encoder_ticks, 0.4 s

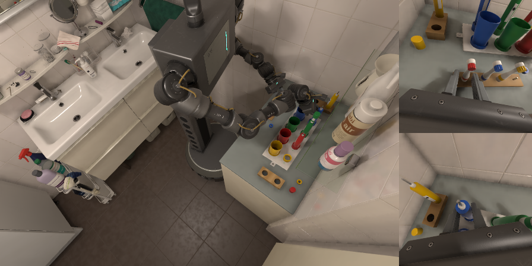R joints 43 -12 -65 65 -1 -68 56, 613 151 121, 65 17 -74, 25 -97 0, 27. L joints -20 23 -8 113 -19 -32 22, 419 249 26, 73 -30 -61, -38 -92 0, 29. Torso joints 883. Base. Camera 470 -590 1093, -34 34 -88, 87 47 -16
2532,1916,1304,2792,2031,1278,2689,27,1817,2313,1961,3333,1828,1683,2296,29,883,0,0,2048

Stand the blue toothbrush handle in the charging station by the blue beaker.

2529,1916,1294,2776,2040,1296,2690,21,1817,2313,1961,3333,1828,1683,2296,29,883,0,0,2048
